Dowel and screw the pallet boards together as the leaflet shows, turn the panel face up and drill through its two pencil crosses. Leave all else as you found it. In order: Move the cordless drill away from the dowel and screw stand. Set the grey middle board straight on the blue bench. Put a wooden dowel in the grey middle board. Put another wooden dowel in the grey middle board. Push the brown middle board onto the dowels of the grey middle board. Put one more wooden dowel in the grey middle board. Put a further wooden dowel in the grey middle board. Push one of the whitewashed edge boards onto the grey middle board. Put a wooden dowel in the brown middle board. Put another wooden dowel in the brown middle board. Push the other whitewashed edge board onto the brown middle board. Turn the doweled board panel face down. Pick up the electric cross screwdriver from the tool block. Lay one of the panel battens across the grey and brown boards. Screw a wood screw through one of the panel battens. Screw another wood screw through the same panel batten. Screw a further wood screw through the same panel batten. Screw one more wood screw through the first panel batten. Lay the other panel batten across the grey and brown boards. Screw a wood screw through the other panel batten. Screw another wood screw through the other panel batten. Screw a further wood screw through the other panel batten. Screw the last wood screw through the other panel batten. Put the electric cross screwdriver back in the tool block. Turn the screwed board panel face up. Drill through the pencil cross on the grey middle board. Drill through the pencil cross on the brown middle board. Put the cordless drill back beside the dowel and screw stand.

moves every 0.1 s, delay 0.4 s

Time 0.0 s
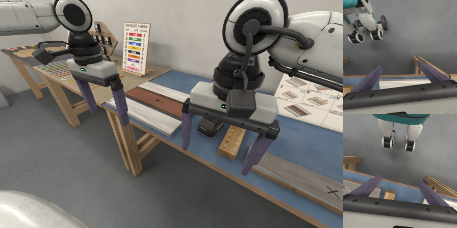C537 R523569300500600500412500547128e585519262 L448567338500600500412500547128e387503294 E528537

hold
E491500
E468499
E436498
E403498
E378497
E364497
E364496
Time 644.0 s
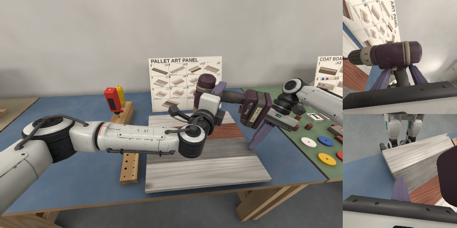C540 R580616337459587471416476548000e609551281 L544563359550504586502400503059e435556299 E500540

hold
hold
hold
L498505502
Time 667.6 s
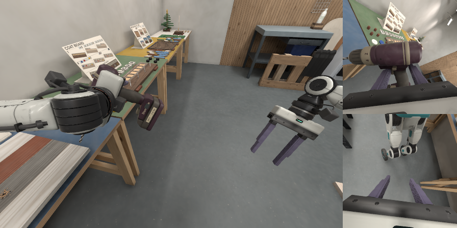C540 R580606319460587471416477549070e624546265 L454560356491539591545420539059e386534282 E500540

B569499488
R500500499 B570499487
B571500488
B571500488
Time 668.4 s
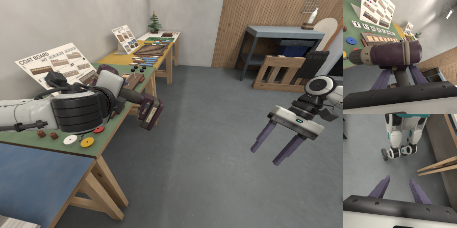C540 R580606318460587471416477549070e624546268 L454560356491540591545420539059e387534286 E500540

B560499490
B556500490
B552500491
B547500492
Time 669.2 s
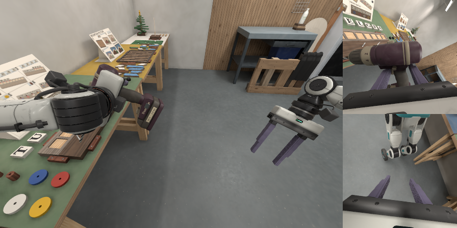C540 R580606318460587471416477549070e624546267 L454560356491540591544420539059e387534285 E500540

B516500497
B510499498
hold
B501500504
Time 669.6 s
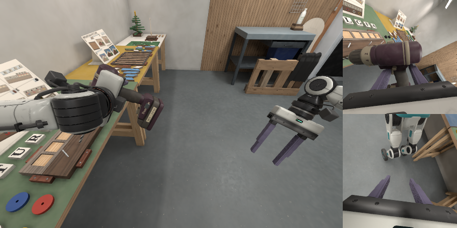C540 R580606318460587471416477549070e624546265 L454560356491540591544420539059e387534283 E500540

B501501510
B502500517
B503500524
R500500500 B503500530
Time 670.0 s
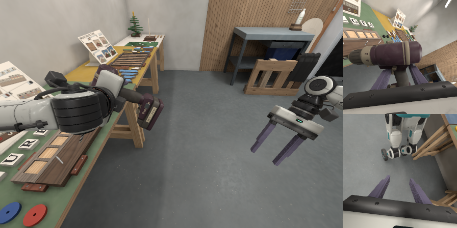C540 R580606318460587471416477549070e624546264 L454560356491540591545420539059e386534282 E500540

L499495498 B504500536
B504500542
B505500548
R500499499 B506500553
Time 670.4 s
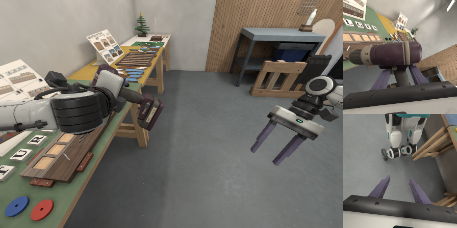C540 R580606318460587471416477549070e624546264 L454560356491540591545420539059e386534282 E500540

B506501558
R499499500501499500500 B506501562
R499499499 L499495498 B507500566
B508500570
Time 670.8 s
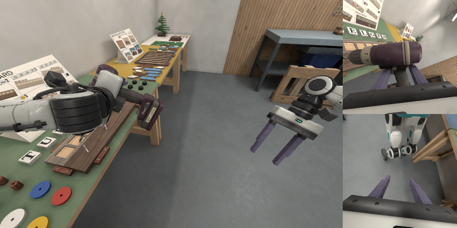C540 R580606319460587471416477549070e624546265 L454560356491540591545420539059e386534282 E500540

B508501574
B508501577
B508500579
B508500580
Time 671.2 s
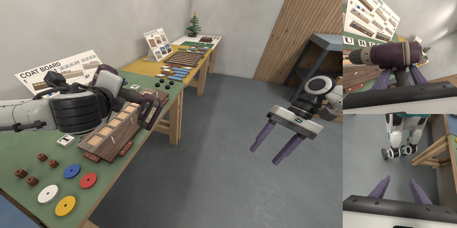C540 R580606319460587471415477548070e622546269 L454560356491540591544420539059e384534279 E500540

L501495498 B508501581
B508501582
B509501583
B509501583
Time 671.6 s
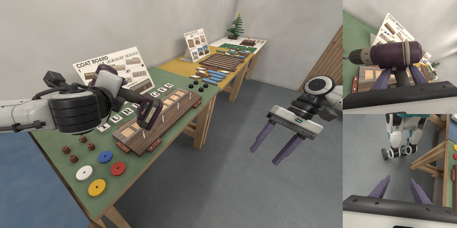C540 R580606319460587471415477548070e624546265 L454560356491540591544420539059e386534281 E500540

R500500500 B508500581
B508500579
B508501577
B508501575
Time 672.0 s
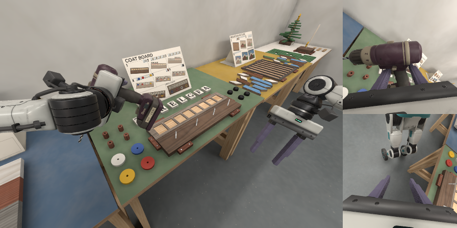C540 R580606319460587471415477548070e624546265 L454560356491540591544420539059e386534281 E500540

R500499499 B507500572
B507500569
B507501565
B506501560
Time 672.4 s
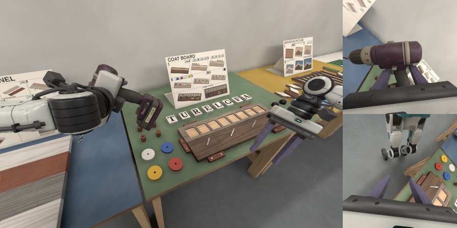C540 R580606319460587471415477548070e623546265 L454560355491540591545420539059e386534281 E500540

B506500555
R501499498 B505500550
L502495499 B505500544
R501500499 B504500538
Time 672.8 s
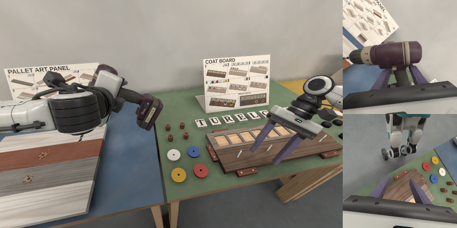C540 R580606319460587471415477548070e623546265 L454560355491540591545420539059e386534281 E500540

R501500499 B503500533
L502495498 B502500527
B502500520
B502500513
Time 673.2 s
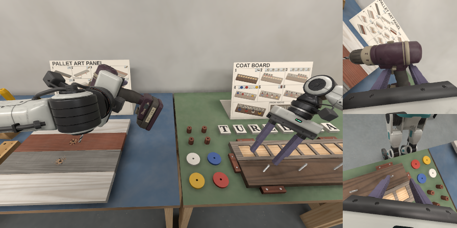C540 R580606319460587471415477548070e624546265 L454560356491540591545420539059e386534281 E500540

R501500499500501500500 L502495499 B501500506
hold
hold
hold
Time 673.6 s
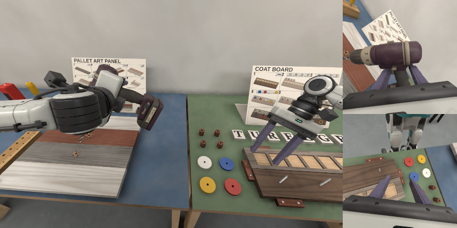C540 R580606319460587471415477548070e624546265 L454560356491540591545420539059e386534282 E500540

hold
L500496498
hold
hold
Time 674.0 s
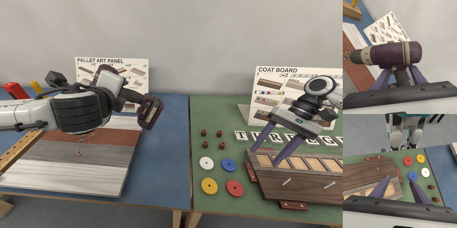C540 R580606319460587471416477548070e624546264 L454560356491540591545420539059e386534282 E500540

hold
hold
hold
hold
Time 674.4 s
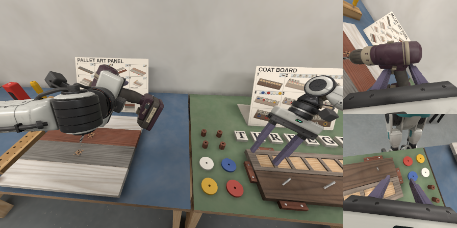C540 R580606318460587471416477548070e624546264 L454560356491540591544420539059e386534282 E500540

hold
hold
hold
hold
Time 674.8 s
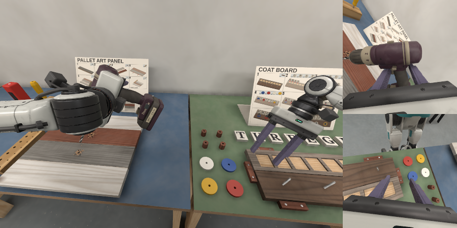C540 R580606318460587471416477548070e624546264 L454560356491540591544420539059e386534282 E500540

hold
hold
hold
hold
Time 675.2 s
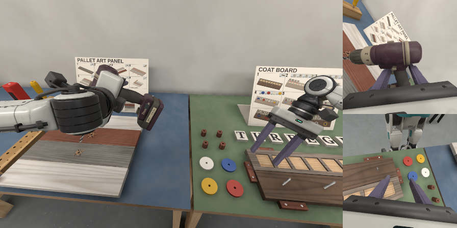C540 R580606318460587471416477548070e624546264 L454560356491540591544420539059e386534282 E500540

hold
hold
hold
hold
